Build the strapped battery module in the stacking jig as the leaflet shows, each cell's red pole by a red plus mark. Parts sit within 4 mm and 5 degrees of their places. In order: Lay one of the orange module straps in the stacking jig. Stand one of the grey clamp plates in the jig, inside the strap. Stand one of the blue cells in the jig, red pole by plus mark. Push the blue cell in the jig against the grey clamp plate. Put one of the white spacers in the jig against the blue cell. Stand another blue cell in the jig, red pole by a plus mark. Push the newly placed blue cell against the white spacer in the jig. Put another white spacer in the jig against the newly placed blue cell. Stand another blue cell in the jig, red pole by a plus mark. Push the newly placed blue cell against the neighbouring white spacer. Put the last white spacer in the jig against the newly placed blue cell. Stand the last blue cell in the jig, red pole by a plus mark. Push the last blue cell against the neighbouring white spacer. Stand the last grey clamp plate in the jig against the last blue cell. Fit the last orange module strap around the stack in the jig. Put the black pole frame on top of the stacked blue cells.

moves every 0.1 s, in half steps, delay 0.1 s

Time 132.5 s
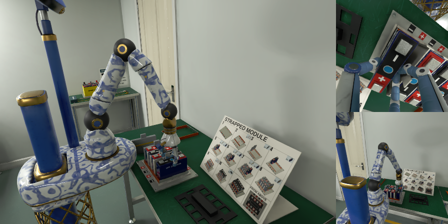C520 R493641472500600498457501590030t500465647i508516641m493516640e449511485

Rt500499500i502501500m498501500
Rt500499499i502501500m497501500
R498500500t500495499i511503502m489503502
Rt500494500i519507505m479505505
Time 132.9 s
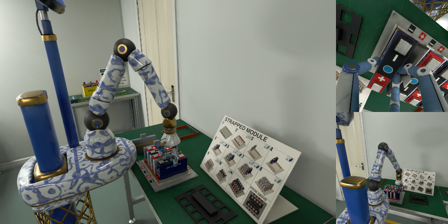C520 R493641472500600498457501590035t500462646i509517640m491517640e449511485

Rt500497500i523508505m475506506
Rt500501500i523506504m475505505
Rt500504500i520503503m479504503
Rt500504500i516500502m483503502
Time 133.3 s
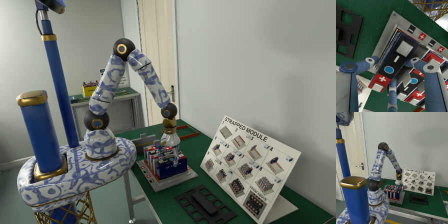C520 R492641472499600499457501590062t500459646i532521646m468519646e448511485

Rt500503500
Ri505499501m494502501
Ri501499501m498501501
Ri498499500m500501500
Ri496498500m502500500
Ri494498500m504500500
Ri493498500m506500500
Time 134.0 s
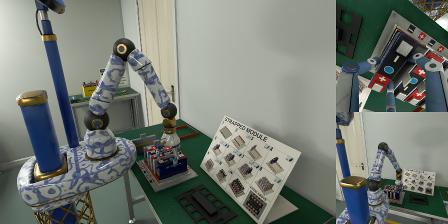C520 R492641472500600499457501590070t500463646i541520648m458519648e448511485

R500500500i492498499m507500499
R500490500i492498499m508500499
R500478500t500495500i497501499m504503499
R500466498502500500500t500490500i505504499m496507499
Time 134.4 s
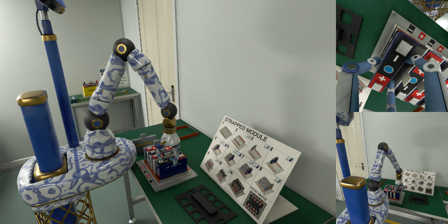C520 R492640472499600498457501590063t500463646i535519647m463519647e448511485

R502462498507500503500t500485500i513507499m488510499
R501476496516500510500t500483500i518510499m483510499
R501494496529500514500t500483500i517510500m483508500
R503508495539500518500t500483500i516509500m484507500
